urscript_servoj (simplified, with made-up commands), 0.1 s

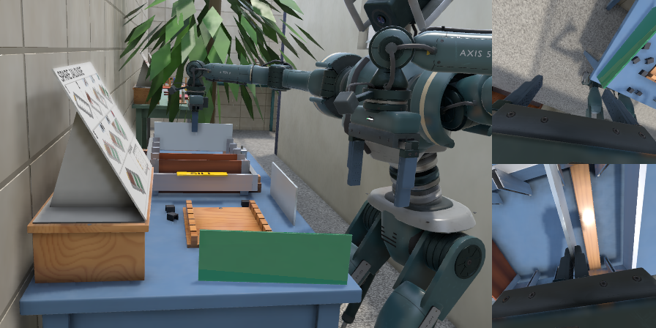R joints 96 88 -94 56 -91 91 -20, 326 -714 142, 0 0 -100, -21 -98 0, 5. L joints -13 105 24 122 108 -91 37, 338 362 224, 0 1 -100, 0 -100 -1, 110. Torso joints 365. Base. Camera 800 956 417, -37 -90 -22, -93 37 5
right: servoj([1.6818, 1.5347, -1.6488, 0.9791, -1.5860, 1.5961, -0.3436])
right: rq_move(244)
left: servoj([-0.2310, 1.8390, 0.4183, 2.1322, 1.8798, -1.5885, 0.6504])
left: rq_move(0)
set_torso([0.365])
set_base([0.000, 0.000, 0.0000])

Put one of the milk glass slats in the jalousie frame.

right: servoj([1.6030, 1.5326, -1.6894, 0.9767, -1.5211, 1.4958, -0.3472])
right: rq_move(254)
left: servoj([-0.2295, 1.8362, 0.4173, 2.1325, 1.8781, -1.5899, 0.6499])
